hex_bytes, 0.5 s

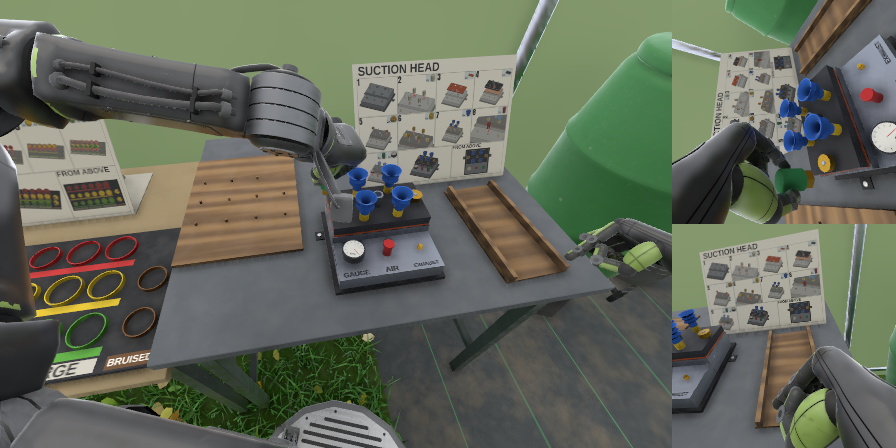R 416 401 274, -71 70 9, 10 -2 99, 0, tips 21 44 80, 17 47 124, 6 43 74, -10 40 66, -22 39 60. L -13 309 378, -29 87 41, -83 -2 -56, 11, tips 15 -29 124, 16 -65 125, 6 -45 63, -10 -43 56, -22 -42 51. Base. Head 10 49. Camera 506, 0 75 66, 100 0 0

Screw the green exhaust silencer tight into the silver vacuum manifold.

800800800800800800FFF800800800800800800800800800800800800800800800BE04785FC823808839FFF800800800800800800800800800800800800800800800800800800800800
